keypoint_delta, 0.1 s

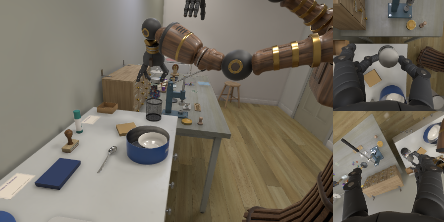R 135 -73 943, 0 100 0, -51 0 -86, 126, tips 0 -75 145, 23 74 147, 0 74 147, -23 74 147. L -38 212 854, 8 91 41, 98 0 -19, 40, tips 0 30 145, 23 -79 145, 0 -28 146, -23 -80 145. Camera 1274, 3 40 91, 100 -7 0

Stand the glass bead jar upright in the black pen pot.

R500500500499501500500501500 L499506499485500503514500497t500482495i500500500m500526491r500500500
